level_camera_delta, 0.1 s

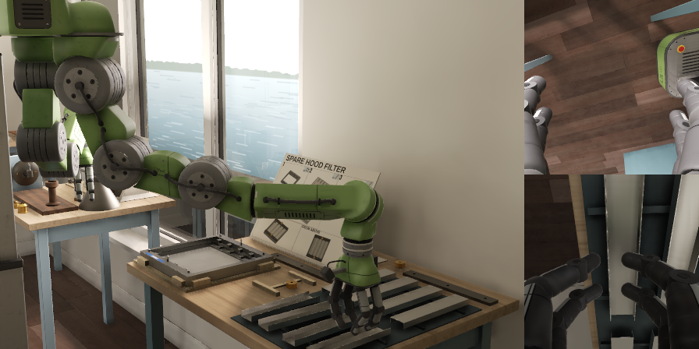R 186 568 1269, -1 100 0, -60 -1 80, 20, tips 18 -18 146, 18 18 146, -18 18 146, -18 -18 146. L -570 477 2071, 0 100 0, 31 0 -95, 126, tips 18 74 147, 18 -74 147, -18 -74 147, -18 74 147. Base. Camera 626, 0 20 98, 100 0 0

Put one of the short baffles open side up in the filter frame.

R501504498499500499501t500501499i500500500m500500500r500500500 L500500500500500500500 B500500500
